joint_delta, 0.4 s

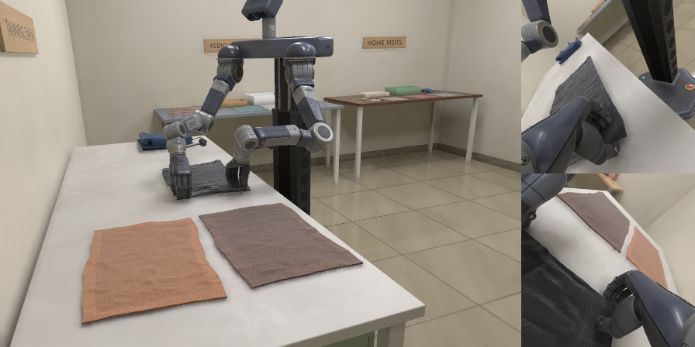R joints -12 50 -28 42 42 -57 -41, 598 93 818, 5 -2 -100, 43 90 0, 36, tips 15 21 124, 21 73 125, 4 72 125, -13 73 122, -28 75 109. L joints 53 42 -71 79 76 -99 -96, 408 195 818, 1 0 -100, 43 90 1, 36, tips 15 -21 124, 21 -72 125, 4 -72 125, -12 -73 121, -27 -74 109. Torso joints 599. Base. Camera 1406 1271 1301, -68 -67 -28, -69 72 -3

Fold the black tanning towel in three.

R498500501492502506495501t500500500i500499500r500499500l500500500 L499497498495497504495501t500500500i500500500m501499500r500500500l500500500 B500500500
